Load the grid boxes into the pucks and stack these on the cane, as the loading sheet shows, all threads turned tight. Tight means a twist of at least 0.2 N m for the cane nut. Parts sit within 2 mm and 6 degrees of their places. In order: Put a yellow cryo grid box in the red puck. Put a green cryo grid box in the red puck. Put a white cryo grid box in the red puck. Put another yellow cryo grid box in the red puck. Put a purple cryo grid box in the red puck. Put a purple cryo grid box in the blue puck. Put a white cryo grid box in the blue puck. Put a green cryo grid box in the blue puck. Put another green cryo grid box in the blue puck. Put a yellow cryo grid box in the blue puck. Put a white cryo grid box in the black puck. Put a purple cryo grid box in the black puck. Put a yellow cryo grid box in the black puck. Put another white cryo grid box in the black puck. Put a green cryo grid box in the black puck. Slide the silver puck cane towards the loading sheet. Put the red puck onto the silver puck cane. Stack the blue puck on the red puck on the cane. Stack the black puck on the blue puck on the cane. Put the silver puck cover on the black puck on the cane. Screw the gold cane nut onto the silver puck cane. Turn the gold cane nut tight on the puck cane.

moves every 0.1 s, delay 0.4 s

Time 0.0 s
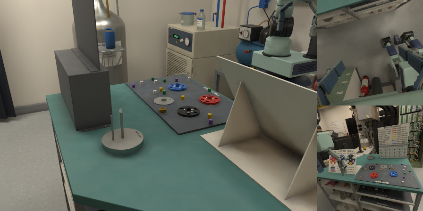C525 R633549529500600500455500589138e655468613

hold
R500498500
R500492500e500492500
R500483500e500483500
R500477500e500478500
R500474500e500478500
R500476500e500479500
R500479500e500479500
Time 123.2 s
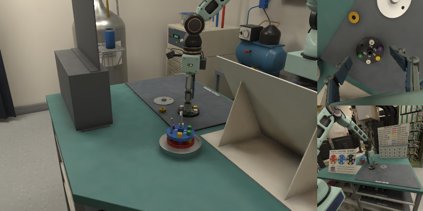C525 R528605491500600501519500598103e594477493

R500508500500500500469
R500504500
hold
hold
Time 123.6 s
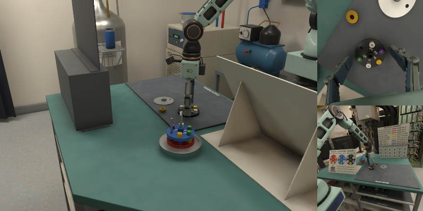C525 R528611491500600501519499598103e592480493

hold
hold
hold
R500491500
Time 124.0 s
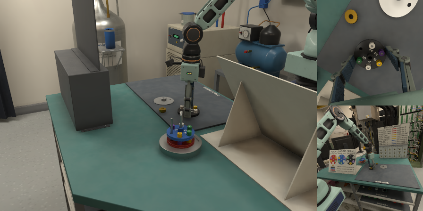C525 R527613491500600501519499598083e591481493

R499480498
R494467490
R489461481500501500500e512491492
R483463472e508498488
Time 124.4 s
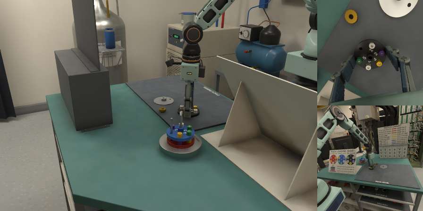C525 R527611491500600501519499598083e591480493

R478467465500501500500e502506487
R477472463500501500500e497511487
R477473460
R480475457500501501500
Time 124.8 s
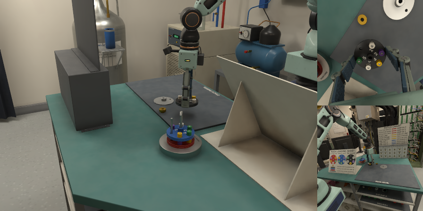C525 R523596483500600500520500598083e596477490

R484479454
R492484451499501500500
R500490450499502500500
R507495449
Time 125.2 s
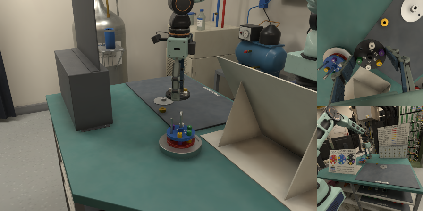C525 R514586469500600501521499598083e594481486

R511500451
R510505463499501501500
R507507477
R503504490499501500500
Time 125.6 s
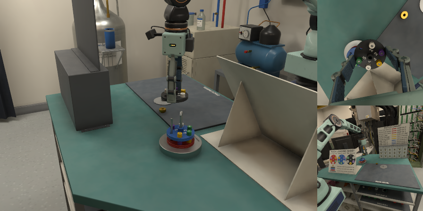C525 R512580448500600501523499597083e592489479

hold
hold
hold
hold
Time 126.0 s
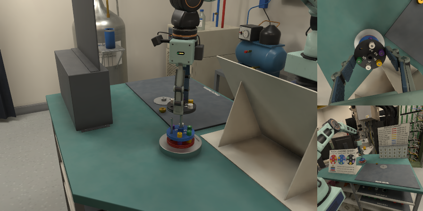C525 R516582433500600500524500597083e594494472

hold
R500502500
R500505500
R500507500
R500507500
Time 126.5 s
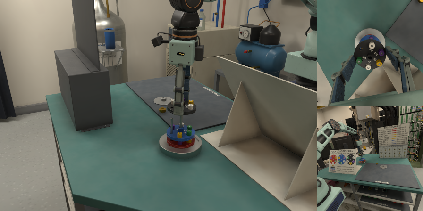C525 R516582433500600500525500597083e594495472

R500508500
R500510499
R500509499
R500510500
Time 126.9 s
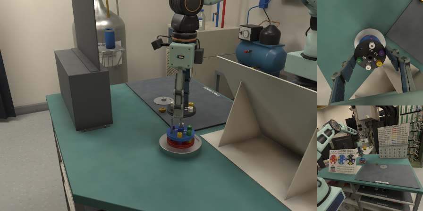C525 R516584433500600500525500597083e594495471

R500517500
R500525500
R500521500
R500510500500500500517
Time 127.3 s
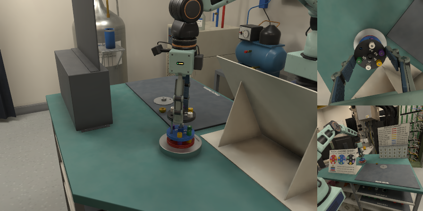C525 R516589433500600500525500597083e593497471

R500502500
hold
hold
hold
